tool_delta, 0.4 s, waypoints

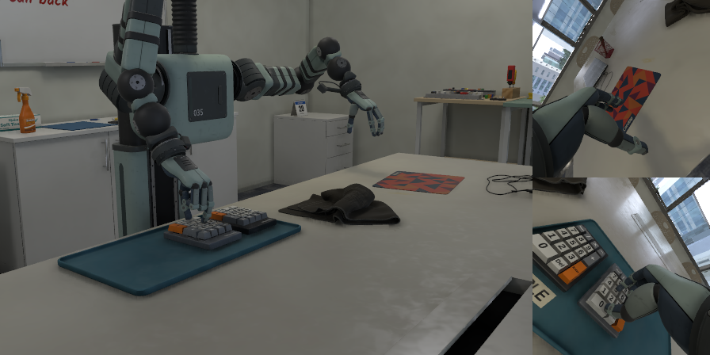R -134 291 1038, 0 100 1, 80 0 -60, 16, tips 13 19 104, 12 59 105, 6 36 59, -9 34 53. L 276 206 1629, 0 100 -1, -73 1 68, 77, tips 12 6 104, 17 -82 106, 4 -85 105, -11 -85 102. Base. Camera 334, 0 20 98, 100 1 0

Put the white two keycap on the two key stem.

R498497494500500486498t500501500i500499500m500500503r500500502 L500500500500500500501t500500500i500497499m500500500r499500500 B500500500
